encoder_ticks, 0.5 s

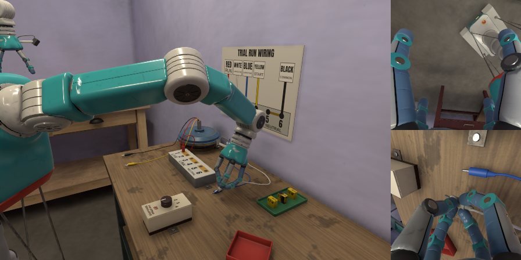R joints 60 103 -103 69 -48 85 -123, 207 -670 55, -34 36 -87, -12 -93 -33, 6, tips 0 -6 123, 15 0 122, 0 13 122, -6 0 124. L joints 108 50 -59 95 -64 111 -14, 397 136 371, 0 0 -100, 0 -100 0, 126, tips 0 73 123, 73 0 123, 0 -73 123, -73 0 123. Torso joints 420. Base. Camera -414 -681 443, 93 14 -33, 14 -99 -1
2727,3223,880,2832,1502,3017,646,6,0,-6,123,15,0,122,0,13,122,-6,0,124,3274,2619,1382,3132,1324,3308,1894,126,0,73,123,73,0,123,0,-73,123,-73,0,123,420,0,0,2048

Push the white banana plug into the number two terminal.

2839,3416,1062,3227,1224,2883,1083,0,0,4,117,1,0,114,0,0,115,14,0,111,3274,2619,1382,3132,1323,3307,1894,126,0,73,123,73,0,123,0,-73,123,-73,0,123,420,0,0,2048
